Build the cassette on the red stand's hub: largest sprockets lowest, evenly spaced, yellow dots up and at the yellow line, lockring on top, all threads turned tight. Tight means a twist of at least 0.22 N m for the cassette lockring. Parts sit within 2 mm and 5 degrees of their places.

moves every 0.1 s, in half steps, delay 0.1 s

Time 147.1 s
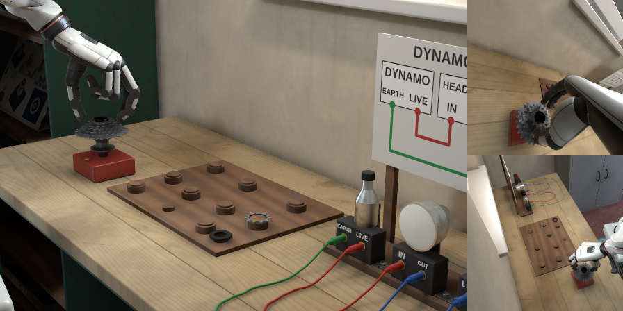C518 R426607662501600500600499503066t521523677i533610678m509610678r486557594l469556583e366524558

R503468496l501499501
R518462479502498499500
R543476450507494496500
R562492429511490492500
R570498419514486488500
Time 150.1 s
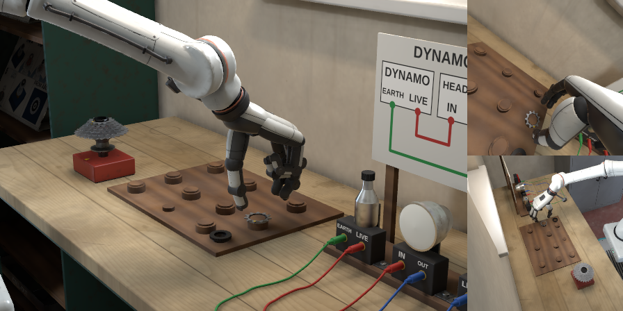C518 R509624577502600502581498559066t521523677i533610678m509610678r486557594l470555584e387526551

hold
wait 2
R498498501
R496498502
hold
hold
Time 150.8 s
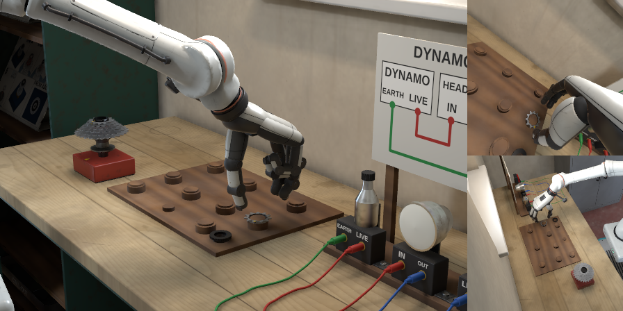C518 R509624577502600501581497559066t521523677i533610678m509610678r486557594l470555584e387526551

R496510502t500502500i500499500m500499500
R494522506t500507500i500493500m500493500
R494528506t500512500i500489500m500489500
R495524503t500501500i501500500m500500501
R496520502t501510498i500496499m500497499r500500498l500500499
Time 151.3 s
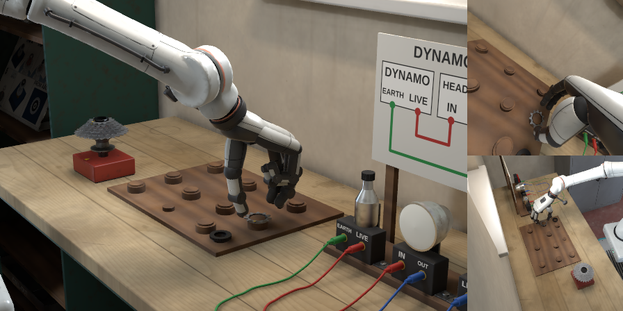C518 R508628578502600501581497559050t521531677i533602678m509602678r486557594l470555584e388526552

R498514501t500501500i500498500m500498500r500499500l500500501
Rt500503500m500495500
R497502499t499500501i500497501m500496501r500500501
Rt500509499i500496500m500496499r500501499l501500499
Rt502524494i499489497m499489496r500500496l501501496
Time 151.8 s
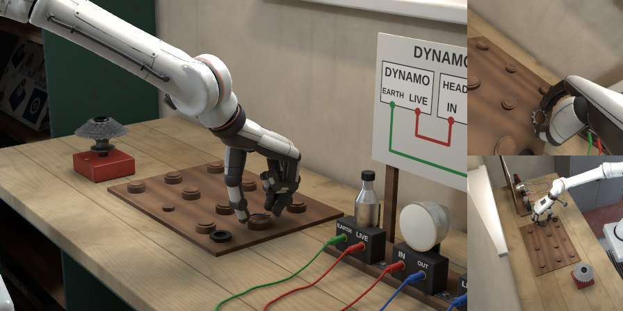C518 R508631579502600501581497559044t521534677i533600678m509599678r486557594l469555585e389527552

Rt500502500i500497500m500497500r500501500l501500500
Rt499498502i500494501m500495502r500500501
Rt499492502i501505501m500504502
Rt501507499i500498499m500497499r500500498l500500498
Rt502517496i499493498m500492497r500500496l501500496
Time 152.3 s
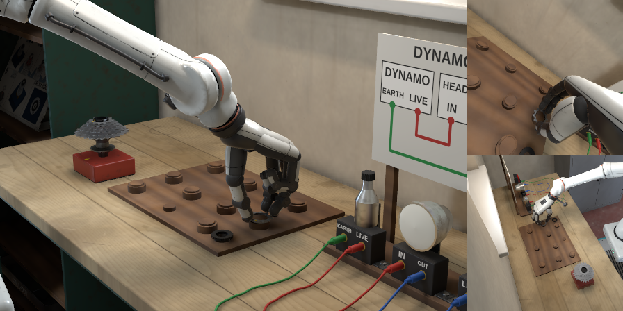C518 R508631578502600501581497559031t521541676i533592678m509593678r486557594l470555584e389527552

Rt501513497i499493499m500493498r500500496
Rt500503500i500497500m500499500r500500496l501501496
Rt500503499i500499500m500501501r500500496l501501496
R500498500t500503499r500501496
Ri500499500m500499500r500501496l500501497
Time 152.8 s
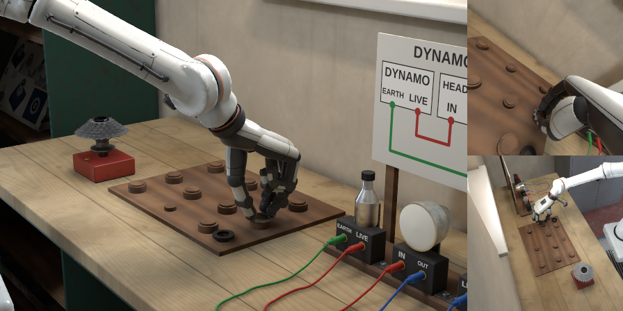C518 R508631578502600501581497559017t522550675i533588677m509588676r486557587l470556578e389527552

Rt501504499r500501496l500501497
Rt501505498m500498499r500501496l500501497
Rt501506498r499501497l500501497
Rt501508498i500498499m500498499r499501497
Rr499502498l500501499
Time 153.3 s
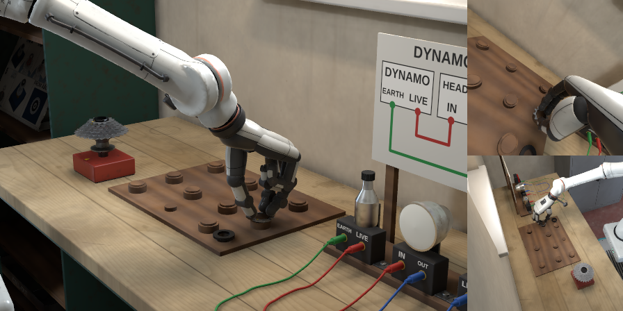C518 R508631578502600501581497559014t522551674i533587677m509586676r486558581l469558573e389527552

Rt501507498i499498499m500499499
Rt501506498m500499500r500502499
Rm500499500r500502499
Ri500499500
Rt500504499
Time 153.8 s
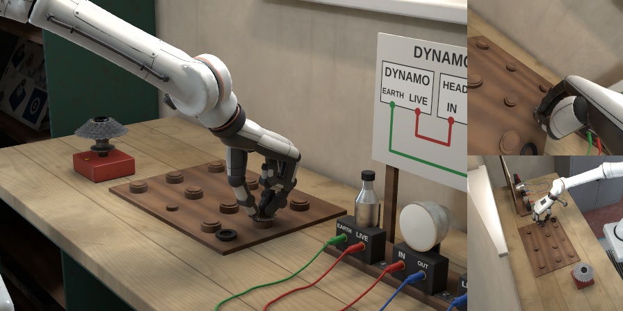C518 R508631578502600501581497559007t523556673i532585676m509584675r486561580l469559573e389527552

Rt500501500i501501501m500502501r500499502l501500501
R500496500t499491502i501506502m500506502r500499505l502497504
R501494502t499483503i501509502m500510502r500499508l502496508
R504494503t499483503i501508501m500509502r500497511l501498509
R506498503r500498508l500499507
R509498504r500498505
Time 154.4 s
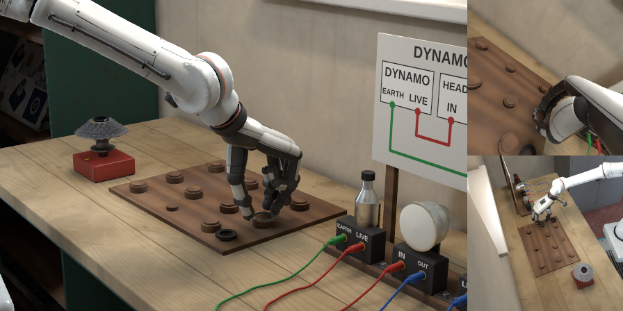C518 R509630579502600501581497559033t521540676i534594678m509594678r486558590l470556582e389527552

R508500502r500500502l500500502
R504502503
R501502502
R500502500
hold
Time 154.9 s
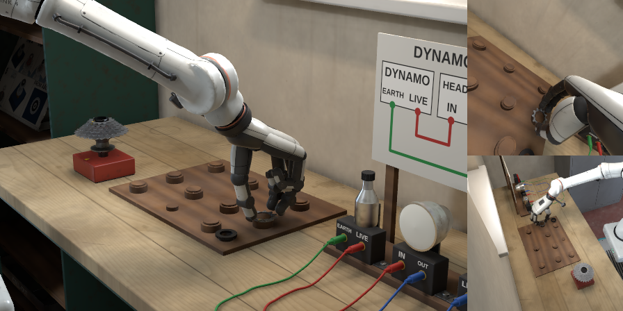C518 R511631580502600501581497559036t521538676i534595678m509595678r486557594l470555585e391527552

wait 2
Rt500503500i500497500m500497500
R501500502t500504500i500499500m500498500r500500499l500500499
Rt500501500r499500500l501500500
Rt500503499i500499500m500498499
Rt501509498i499496499m500495498r500500497l500501497
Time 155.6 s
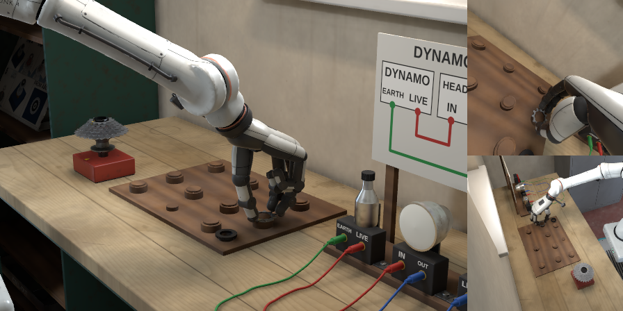C518 R511631580502600501581497559032t521539677i534593678m509593678r486557593l470555584e391527552

Rt501514497i499493499m500493498r500500496l501500496
Rt501513497r500500496l501500496
Ri499495499m500494498r500500496l501501496
R500500500t501511497r500501496l501501496
Rr500501496
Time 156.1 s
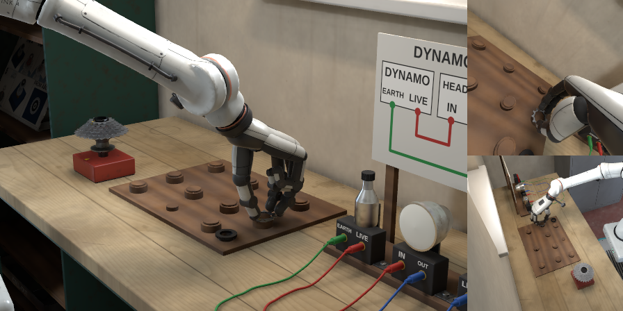C518 R511631580502600501581497559025t521544675i533589677m509591678r486557589l470556580e391527552

Rr500501496l500501497
hold
Rr500501496l500501497
hold
Rr500501497l500501498
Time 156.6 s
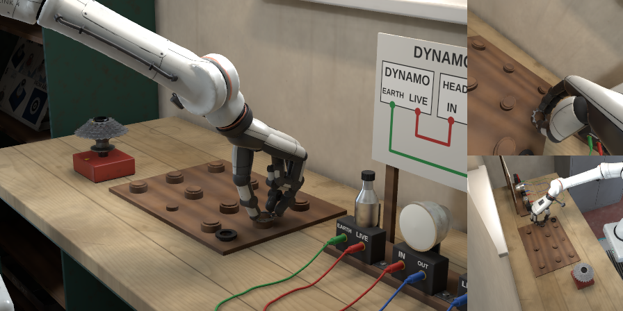C518 R511631580502600501581497559025t521544676i533589677m509591678r486558583l470558575e392528552

R500498500
R500490500r499502498l500501499
R498478501t501509498i500498499m500495498
R492458506t501507498m500496498r499502499
R483442516501502497500i500499499
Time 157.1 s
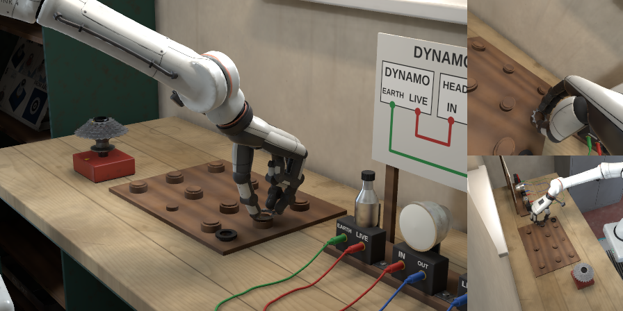C518 R511629580502600502581497559025t521544676i533589677m509591678r486560580l469559573e391527552

R465432532502504495500
R448432546503508489500
R433440556503512485500t501509498i499497500m500495498
R426450562506514486500t501510497m500494498
R427460564507514487500t501511497i499496499
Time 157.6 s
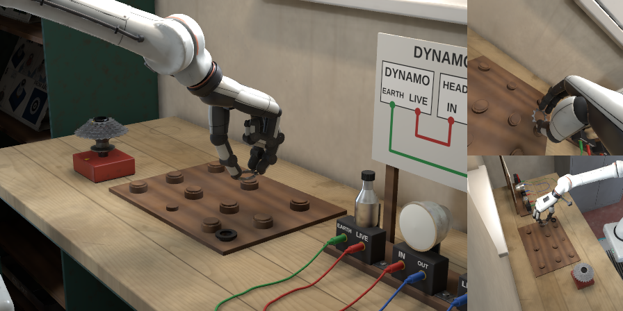C518 R501613590511599503584489554025t522544675i533590677m509591677r485561579l469559572e371524552

R433468561508512489500
R436474559508512494500
R444482552508512498500
R446484552506510499500
R446486552505510502500
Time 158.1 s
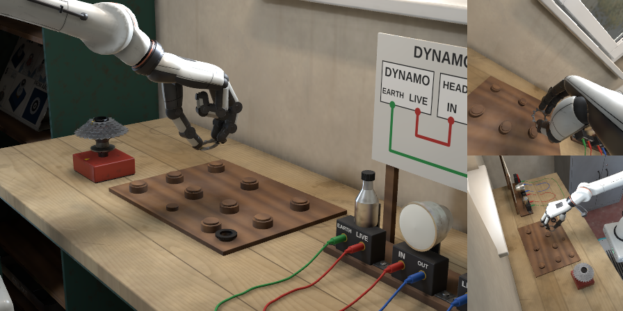C518 R483604607521597508588477541025t522545675i533590677m509592677r485561579l469559572e350525545

R446486552506512503500
R442488553506512503500
R435488562505514504500
R428488568505516504500
R427488571506516503500
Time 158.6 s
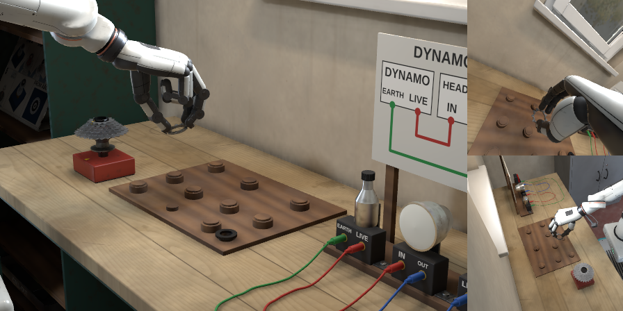C518 R469601620522597510592476530025t522545675i533590677m509592677r485561579l469559572e346526536

R426490574505516504500
R424494574502516508500
R426498574500516509500
R427500575497516511500
R427504575494514514500
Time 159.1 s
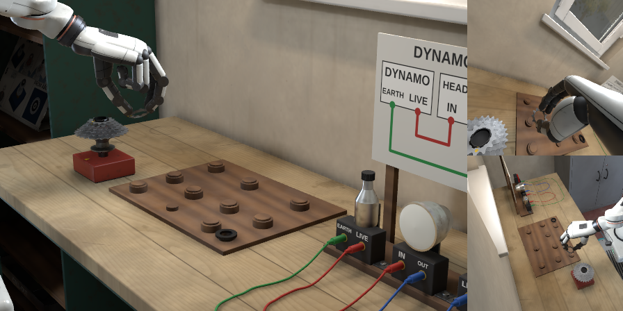C518 R446598642522597511597477512025t522545675i533590677m509592677r485561580l469559572e357525535

R427508575490514515500
R434512567487512514500
R449518552490508510500
R469520530495504507500
R486514512
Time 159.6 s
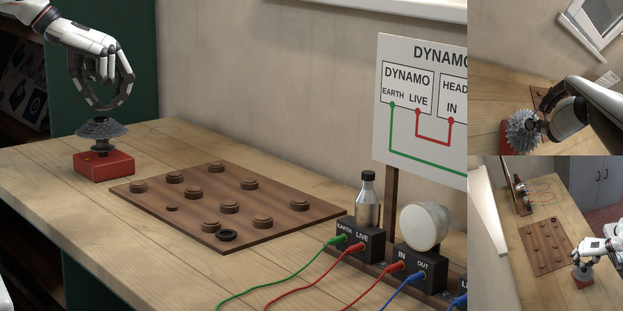C518 R428600660515599501599485500025t522545675i533590677m509592677r485561579l469559572e365523555

R495506503
hold
hold
hold
hold
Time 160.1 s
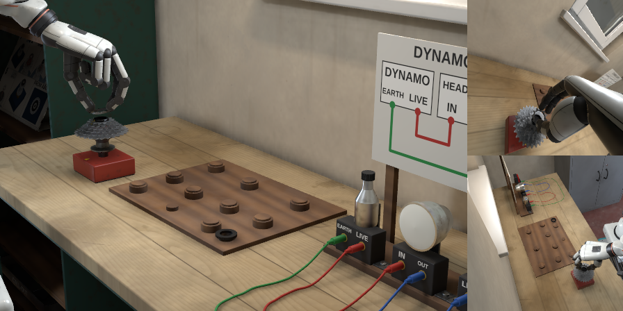C518 R425602662513599500599487500025t522545675i533590677m509592677r485561580l469559572e366524558

hold
R503500496
hold
R501498497
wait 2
R495508496500494500500
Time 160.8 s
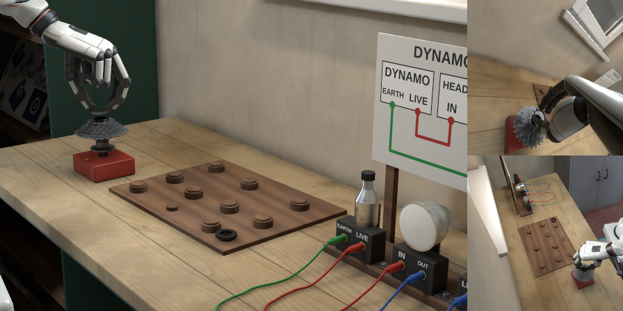C518 R426602662512599500599488500025t522545675i533590677m509592677r485561580l469559572e366523557

R491516491500488500500
R494514492
R500508496500498500500
R504504498
R506502499
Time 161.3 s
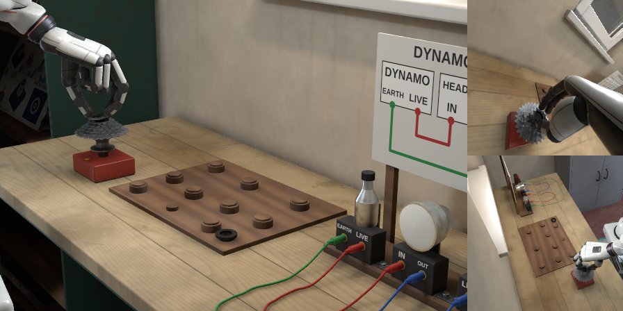C518 R424605662512599501599488505025t522545675i533590677m509591677r485561580l469559572e365523555

R510502497500500504500
R510500497500500509500
R510500497499500512500
R508500498499500514500
R504500498499500512500
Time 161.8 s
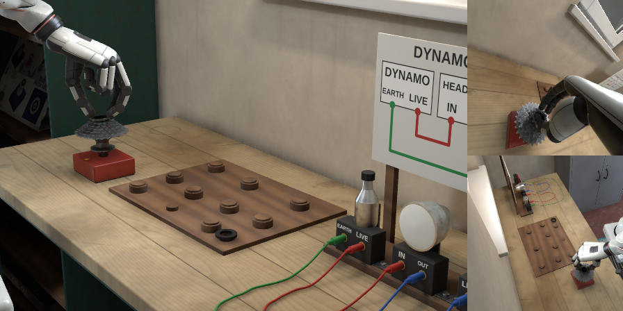C518 R426606662506600500600494506025t521544676i533589677m509591677r485561580l469559572e366523556

R501502497499502507500
hold
hold
hold
Rt501505499i500501500m500499499r500499502l501499502
Rt500493500i500509501m500507500r500499505l501498503
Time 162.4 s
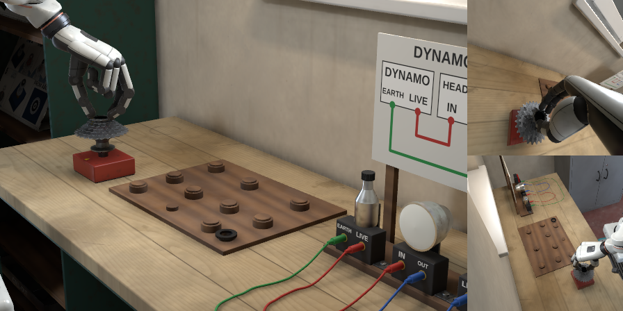C518 R426606662500600500600500505025t522544676i533589677m509591677r485561580l469559572e366523557

Rt500485501i501514501m500513500r500497512l501497510
Rt499482501i501514501m500513501
Rt500489501l501499506
Rm500502500r500500503l500500503
Rr500500502
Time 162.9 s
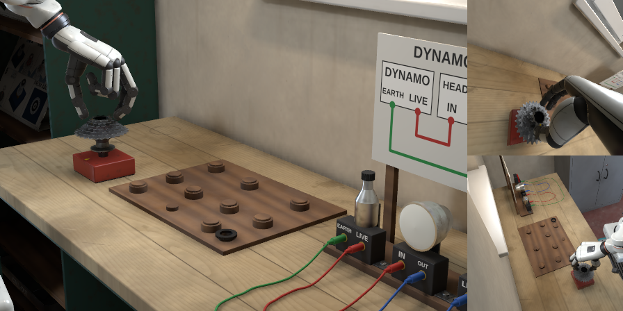C518 R426606662500600499600500505055t521528676i534604678m509605678r486557592l470556583e366523557

Rl500499502
Rt500501500i500499500
R501496497
R503482494l501500500
R511468483502498499500
R529474453507496496500
R548490424512494493500
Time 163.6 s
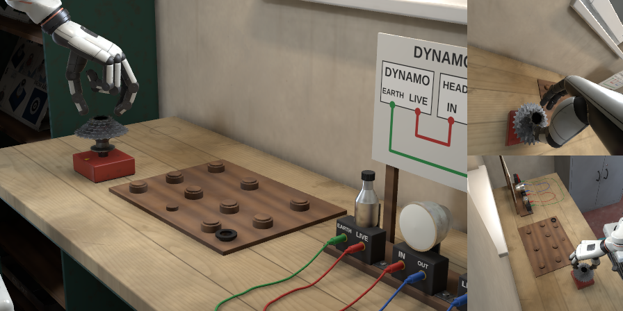C518 R427603660501600500600499506055t522528677i534604678m509605678r486557594l470555585e366523555

R557500411513492491500
R556506409511492487500
R555510412509492486500
R558512410506490486500
R559512412501490488500
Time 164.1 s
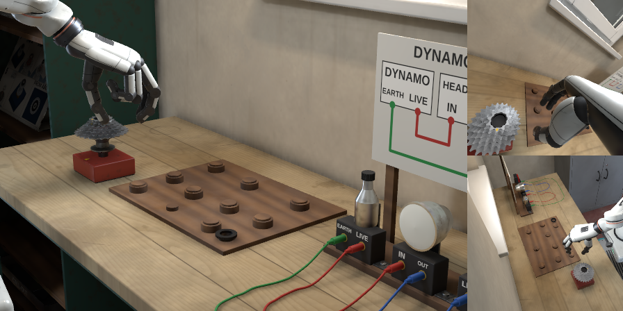C518 R442603639509599510599490513055t522528677i534604678m509605678r486557594l470555585e355526534

R559514412497492490500
R560514413498492492500
R560516413496492493500
R559516412494492492500
R559518414494492494500
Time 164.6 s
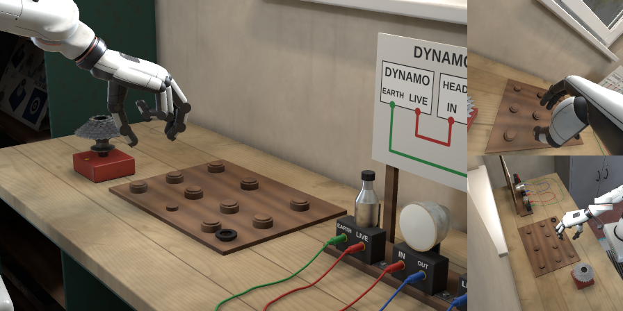C518 R459607615514598511596484523055t522528677i534604678m509605678r486557594l470555585e341529532

R556518418495492496500
R554518423494494497500
R552518427494494497500
R549518431493494499500
R549518431494494501500
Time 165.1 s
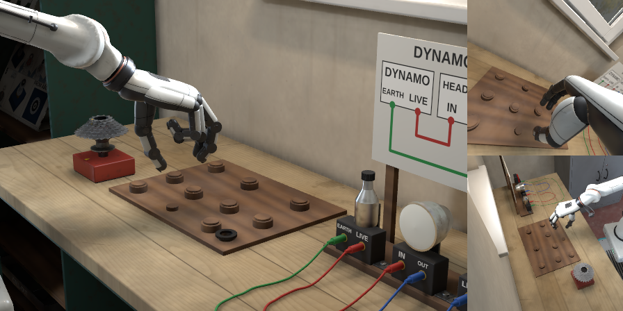C518 R473612594516598507593483532055t522528677i534604678m509605678r486557594l470555585e340527543

R554522426494494506500
R557528420494492510500
R558534422493492513500
R554536426495494512500
R541534444495496507500
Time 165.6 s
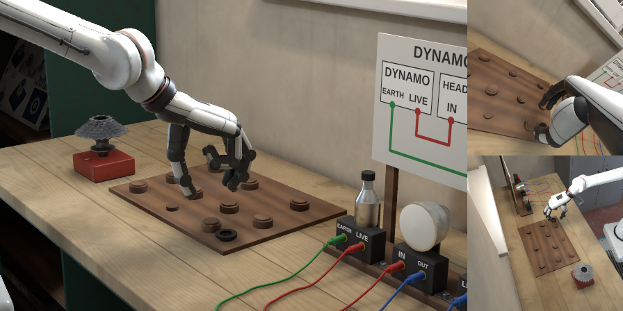C518 R488619574507600503591492540055t522528677i534604678m509605678r486557594l470555585e358523551

R523528467497498504500
R509516486
R503506494
R499502498
hold
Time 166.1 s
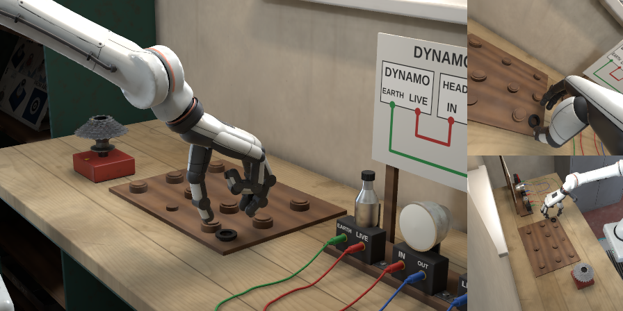C518 R494626565503600502591497542055t522528677i534604678m509605678r486557594l470555585e370523551

hold
hold
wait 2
R498498501
hold
hold
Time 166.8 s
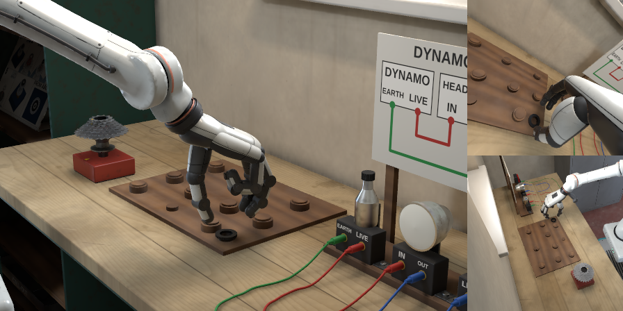C518 R494626565503600502591497542055t522528677i534604678m509605678r486557594l470555585e369523551

hold
R500504500t500506500i500495500m500495500
R497510499t500511500i500489500m500489500
R497514499t500512500i500488500m500488500
R499512498t500502500i500498500m500498500
R499514498t500509498i499496499m499496499r500500499l500500498
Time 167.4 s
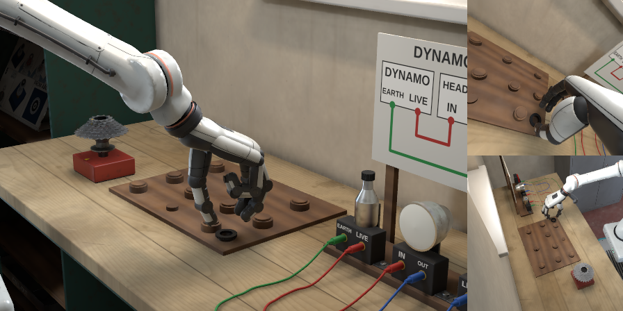C518 R494628565503600501591497542035t522538677i534594678m509595678r486557594l470555585e370523551

R497514499t500501500i500497500m500498500r500499500l500500499
R498514501t500503500m500496500l501500500
R498512501t500502500i500499500m500499500l500500501
R500512500t501519495i498492498m499491497r500501497l500501498
R499512498t500501500i499499500m500499500r500501500l500501500
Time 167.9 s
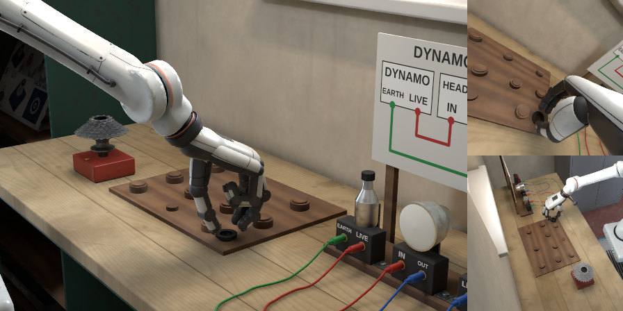C518 R494632565503600502591497542027t522543676i534590678m509591678r486557594l470555584e372524551

R499508498t501510498i499494499m500495499r500501498l501500498
Rt499490503i501504501m501503502r500500502l501499502
Rt499490503m500502501
Rt498487503
hold
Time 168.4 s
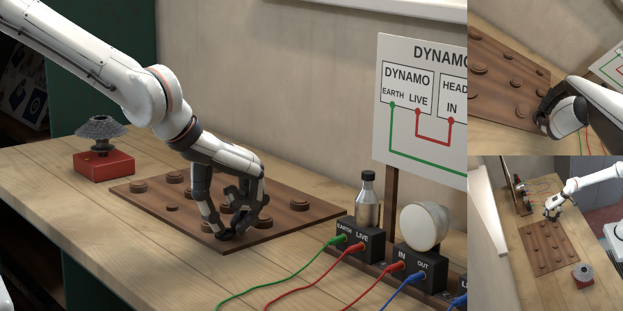C518 R494633565503600501591497542020t522547676i533589678m509589677r486557593l470555584e373524551

Rt500498500
Rt500502499
hold
Rt500503499
Rt501500500i500502500m500502500
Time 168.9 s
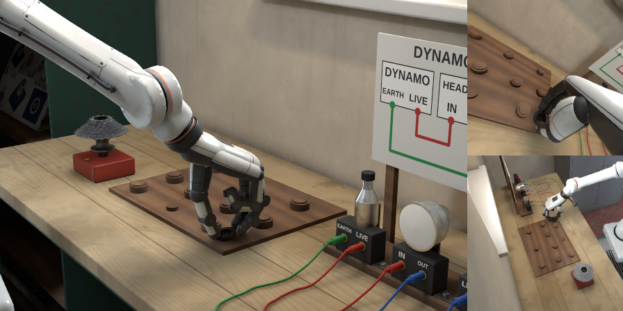C518 R494634565503600502591497542027t521542677i534590678m509590678r486557594l470555585e373524551

R498496501
R498490501
R499490498t500499500
R498494496
R498498496
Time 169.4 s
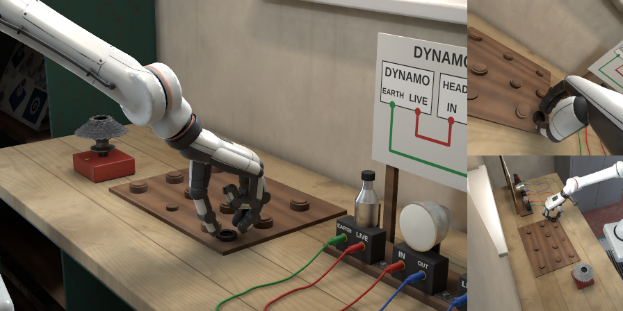C518 R494632565503600502591497542029t522542676i534592678m509592678r486557594l470555585e372524551

hold
R497502499
R497504499
R499506498
R500504500
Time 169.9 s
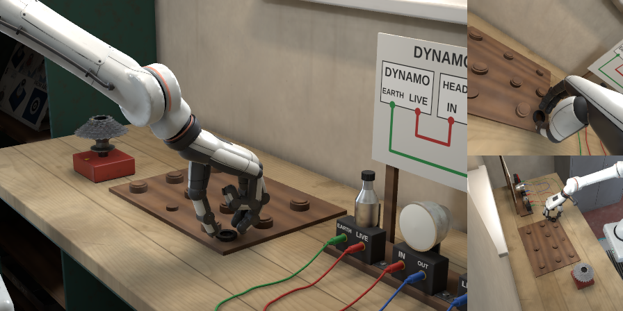C518 R493633565503600502591497542029t522541676i534592678m509592678r486557594l470555585e372524551

R498502501
hold
hold
R500500500t500501500m500499500
R503500501t500506500i500494500m500494500
Rt500507500i500493500
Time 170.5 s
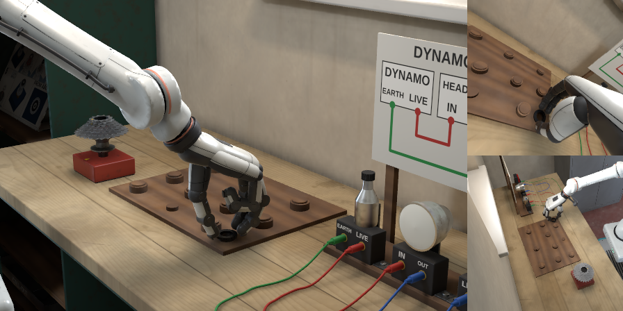C518 R494634565503600502591497542028t522542676i534592678m509591678r486557594l470555585e372524551

Rt500505499i500498499m500498499r500500499l500501499
Rt500505498i500500499m500499498r500500497l500501497
Rt500504498m500498498r500500496l501500496
Rt500504499i499499500r500500496l501500496
Rt500503499r500500496l501501496
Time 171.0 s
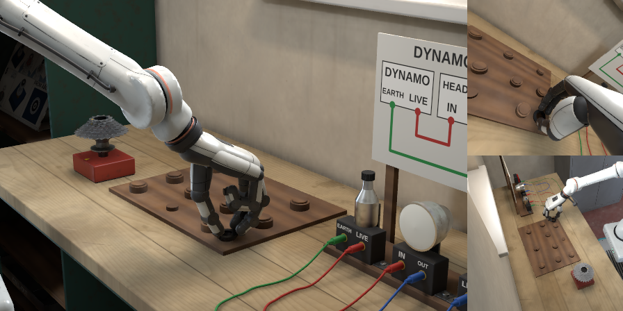C518 R494634565503600502591497542017t522550675i534587677m509588677r486557591l470556582e373524551

Rt500504499m500497499r500501496l500501497
Rt501505499i500498500r500501496l500501497
R500498500t501506499m500496499r500501497l500501497
R500490500t501507498i500498499r500501497
R498478501i500498499m500495498l500501498
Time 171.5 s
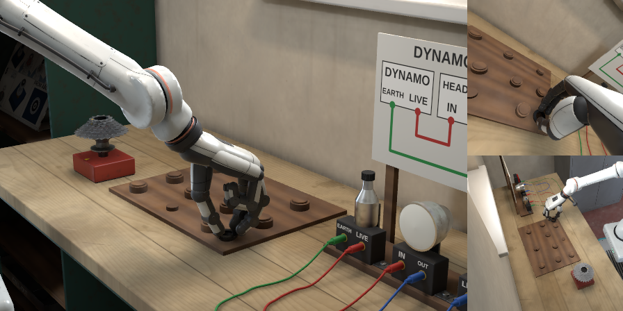C518 R494634565503600502591497542015t522551675i533586677m509588677r486558585l470557577e373524551

R494458506t500508497i500497499r499502498
R488440516499500498500t501509497m500494498r499502498l500501498
R474428536500500496500t501510497i499496499r500501497
R459428556502500490500t501511496m499493497r500501497l500501498
R450436568502500487500r500501498
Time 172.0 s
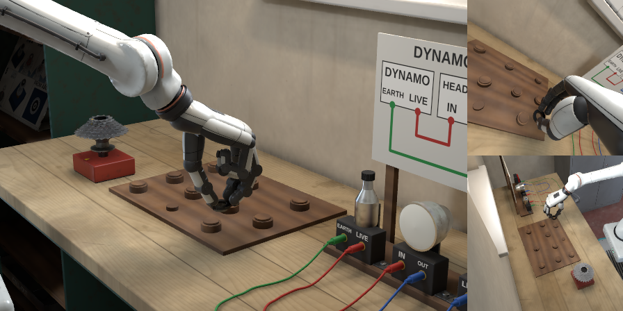C518 R490619571506600502591494542015t522551675i533586677m509588677r486560581l469559574e363523551

R445446575505500488500
R442456578506498490500
R442464578505498493500
R442468583507498496500r500501499
R441472586506498499500
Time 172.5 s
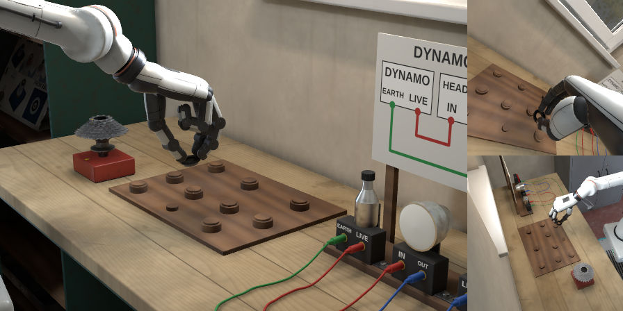C518 R475606592517598505589482541015t522551675i533586677m508588677r486561580l469559573e340527546

R441476586505498502500
R441478586506498503500
R441482586506498506500
R439484589506500506500
R441488588504500507500
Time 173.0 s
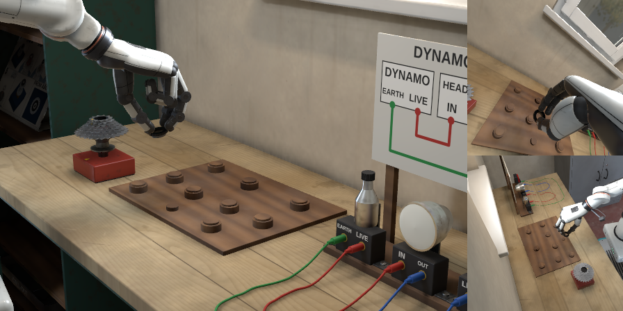C518 R458600616517598509589481541015t522551675i533586677m508588677r486561580l469559573e337530533

R440490587504498507500
R442492587502498508500
R440494591499498512500
R442498590496498514500
R442500590491498514500
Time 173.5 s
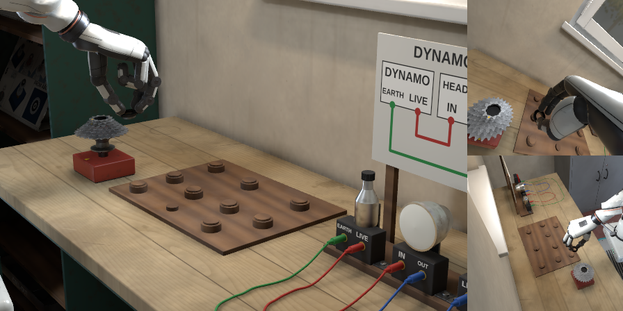C518 R442597640511599510590486541015t522551675i533586677m508588677r486561580l469559573e349527530

R443504589490498515500
R448510585490498515500
R460516562492498511500
R475518538495498507500
R487512518
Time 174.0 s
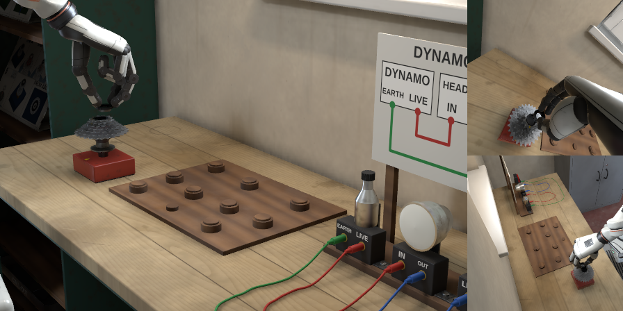C518 R428600661501600500591499542015t522551675i533586677m508588677r486561580l469559573e362524545

R494506506501500502500
hold
hold
hold
hold
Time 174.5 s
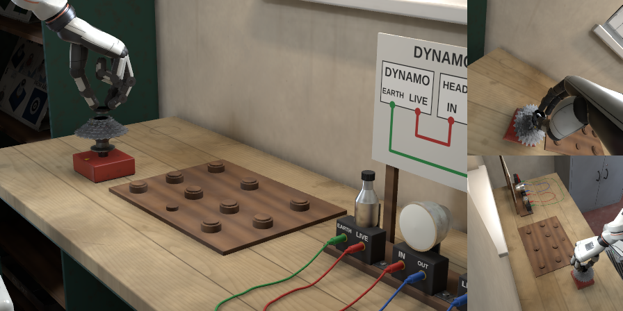C518 R426601663500600500591500542015t522551675i533586677m508588677r486561580l469559573e363523548

hold
R503498496
hold
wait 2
R499508494
R497516490500502500500
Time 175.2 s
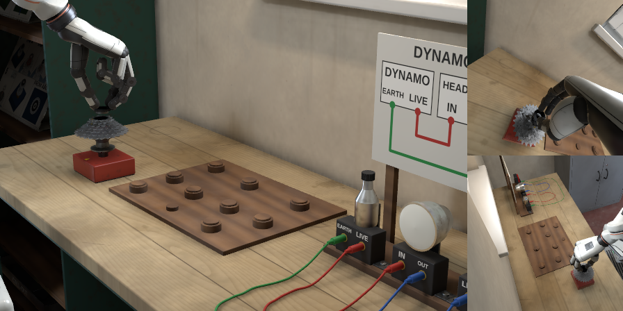C518 R427601662500600500591500542015t522551675i533586677m508588677r486561580l469559573e363523548

R497512495500512500500
R497504499500522500500
R499502498500526500500
R500502496500526500500
R501500497499526498500
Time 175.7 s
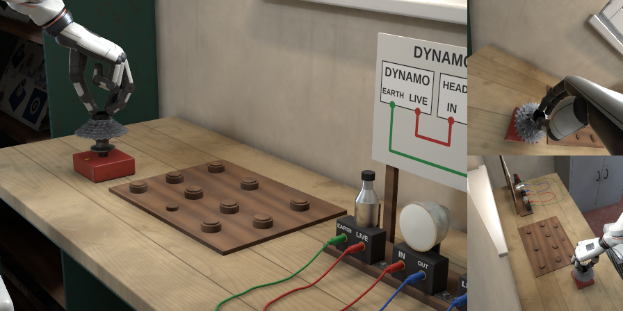C518 R426604661500600500596500529015t522550675i533586677m508587677r486561580l469559573e364523550

R502502499497528499500
R503502501498528501500
R504500503498528501500
R503500501498530501500
R501502502500532500500
